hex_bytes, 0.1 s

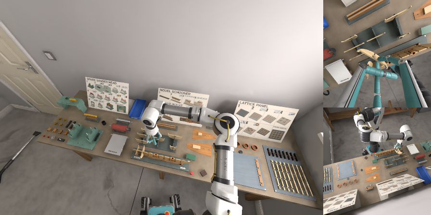R -63 852 395, 0 100 4, 39 4 -92, 32, tips 0 53 154, 6 4 198, -6 3 198. Camera 1035, 0 78 62, 100 0 0

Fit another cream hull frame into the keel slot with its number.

7928757FA7FE80C8E3D5E800800800800800800800800800
